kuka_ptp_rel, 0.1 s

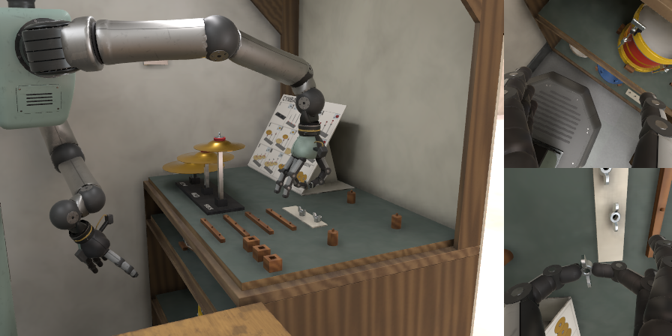R joints 97 29 -128 51 -67 26 -54, 666 -376 882, -1 -1 -100, -98 18 1, 10, tips 0 -16 129, 23 78 145, 0 11 131, -23 81 144. L joints 16 -4 -95 82 -69 -107 -84, 207 -81 650, 53 15 -83, 37 -93 6, 126, tips 0 76 145, 23 -74 147, 0 -74 147, -23 -74 147. Torso joints 742. Base. Camera -155 -1371 1254, 52 82 -24, 84 -54 -1

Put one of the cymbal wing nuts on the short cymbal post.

R: PTP_REL {A1 -0.60, A2 -3.44, A3 -4.63, A4 -6.53, A5 0.40, A6 6.06, A7 -1.78}
R: GRIP(0.0)
R: SET_ring({ring_x 0.0, ring_y -1.0, ring_z 0.5})
L: PTP_REL {A1 -0.07, A2 0.00, A3 0.05, A4 0.03, A5 0.01, A6 -0.11, A7 -0.06}
